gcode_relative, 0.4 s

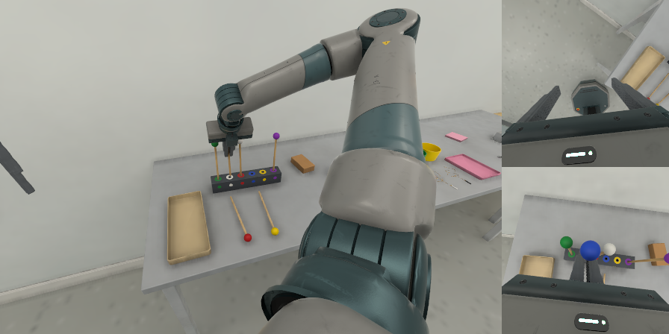R 521 -547 174, 38 -33 -86, -66 -75 0, 6. L 602 -11 321, 0 0 -100, 0 -100 0, 128. Camera 104 -74 581, 45 -66 -60, -83 -56 0

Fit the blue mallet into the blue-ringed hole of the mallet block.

T1 G91 G1 X-46.6 Y-33.0 Z-0.3 A0.0 B0.0 C0.0 S0.0
T2 G91 G1 X-0.1 Y-0.6 Z0.0
